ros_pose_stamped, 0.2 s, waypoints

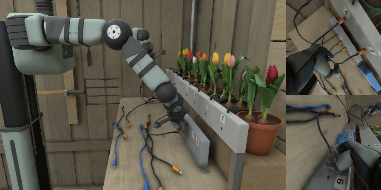R 597 -179 844, 41 2 -91, -3 100 0, 2, tips 15 29 90, 15 48 92, 5 38 52, -9 37 46. L 553 221 984, 30 -70 -65, 9 -66 75, 12, tips 14 -22 90, 14 -57 91, 6 -37 63, -8 -34 55. Base. Camera 405 -891 1198, 5 96 -26, 100 -6 -1
right_pose: {position: {x: 0.5965, y: -0.1788, z: 0.8439}, orientation: {x: -0.014, y: 0.978, z: 0.005, w: 0.210}}
right_gripper: {position: 0.0017}
right_thumb: {thumb_x: 0.0154, thumb_y: 0.0286, thumb_z: 0.0900}
right_index: {index_x: 0.0153, index_y: 0.0480, index_z: 0.0917}
right_middle: {middle_x: 0.0052, middle_y: 0.0378, middle_z: 0.0520}
right_ring: {ring_x: -0.0086, ring_y: 0.0368, ring_z: 0.0465}
left_pose: {position: {x: 0.5529, y: 0.2210, z: 0.9835}, orientation: {x: 0.903, y: 0.104, z: 0.118, w: 0.400}}
left_gripper: {position: 0.0121}
left_thumb: {thumb_x: 0.0139, thumb_y: -0.0223, thumb_z: 0.0903}
left_index: {index_x: 0.0142, index_y: -0.0572, index_z: 0.0913}
left_middle: {middle_x: 0.0056, middle_y: -0.0367, middle_z: 0.0627}
left_ring: {ring_x: -0.0083, ring_y: -0.0335, ring_z: 0.0551}
base: {forward: 0.0000, left: 0.0000, turn_left: 0.000}

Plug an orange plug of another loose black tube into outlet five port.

right_pose: {position: {x: 0.6060, y: -0.1795, z: 0.8465}, orientation: {x: -0.013, y: 0.977, z: 0.005, w: 0.213}}
right_gripper: {position: 0.0000}
right_thumb: {thumb_x: 0.0159, thumb_y: 0.0441, thumb_z: 0.0815}
right_index: {index_x: 0.0188, index_y: 0.0321, index_z: 0.0802}
right_ring: {ring_x: -0.0086, ring_y: 0.0360, ring_z: 0.0461}
left_pose: {position: {x: 0.5533, y: 0.2208, z: 0.9833}, orientation: {x: 0.903, y: 0.104, z: 0.118, w: 0.399}}
left_gripper: {position: 0.0122}
left_thumb: {thumb_x: 0.0138, thumb_y: -0.0224, thumb_z: 0.0903}
left_index: {index_x: 0.0145, index_y: -0.0577, index_z: 0.0913}
left_middle: {middle_x: 0.0056, middle_y: -0.0367, middle_z: 0.0628}
left_ring: {ring_x: -0.0083, ring_y: -0.0338, ring_z: 0.0550}
